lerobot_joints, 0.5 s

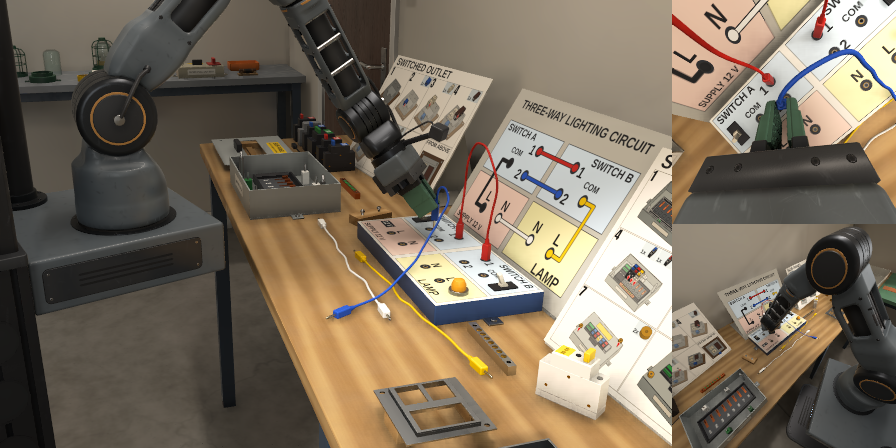R joints 12 35 115 -92 24 127, 529 -177 96, 37 -50 -78, -80 -60 0, 11. Torso joints 564. Base. Camera -266 -1045 492, 54 77 -35, 82 -57 1
{"j1.pos": 11.7, "j2.pos": 34.5, "j3.pos": 115.4, "j4.pos": -91.9, "j5.pos": 24.5, "j6.pos": 127.0, "grip.pos": 11, "t1.pos": 564.4, "forward.pos": 0.0, "left.pos": 0.0, "turn_left.pos": 0.0}

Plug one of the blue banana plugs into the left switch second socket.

{"j1.pos": 12.5, "j2.pos": 36.8, "j3.pos": 114.1, "j4.pos": -96.6, "j5.pos": 24.5, "j6.pos": 130.9, "grip.pos": 0, "t1.pos": 564.5, "forward.pos": -0.1, "left.pos": 0.0, "turn_left.pos": 0.0}
